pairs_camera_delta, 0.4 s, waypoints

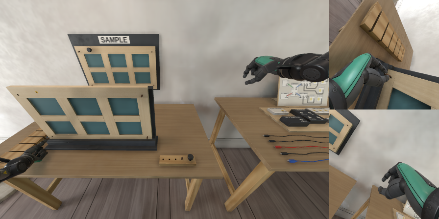R 350 -132 466, 0 34 94, -2 -94 34, 8, tips 15 31 124, 15 64 125, 6 43 74, -10 40 66, -21 39 60. L -694 189 633, 1 -56 83, 72 -58 -39, 0, tips 15 -38 125, 16 -56 126, 6 -44 68, -10 -41 61, -22 -40 55. Base. Head 0 28. Camera 1337, 0 -83 -56

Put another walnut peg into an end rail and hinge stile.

R: position x=+0 y=+0 z=-1 grip=-1 thumb thumb_x=+1 thumb_y=+0 thumb_z=+0 index index_x=+0 index_y=+0 index_z=+0 middle middle_x=+0 middle_y=+0 middle_z=+0 ring ring_x=+0 ring_y=+1 ring_z=-1 little little_x=+0 little_y=+0 little_z=+0 | L: position x=+0 y=-2 z=+3 rotation rx=+0.3 ry=-0.1 rz=-0.3 thumb thumb_x=+0 thumb_y=-6 thumb_z=-2 index index_x=+1 index_y=+5 index_z=-1 middle middle_x=+0 middle_y=+0 middle_z=+0 ring ring_x=+0 ring_y=+0 ring_z=+0 little little_x=+0 little_y=+0 little_z=+0
